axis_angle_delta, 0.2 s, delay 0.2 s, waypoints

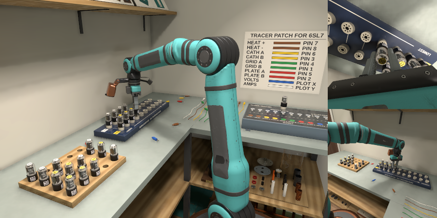R 520 -466 108, 0 0 -100, -40 91 0, 28. Base. Camera 227 745 514, 11 -94 -33, -99 -11 -2

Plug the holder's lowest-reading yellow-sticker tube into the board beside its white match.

position: -0.4 -0.2 -1.0; rotation: -0.12 -0.20 0.97 0.5; gripper: 0.0
base: 0.0 -0.1 0.0
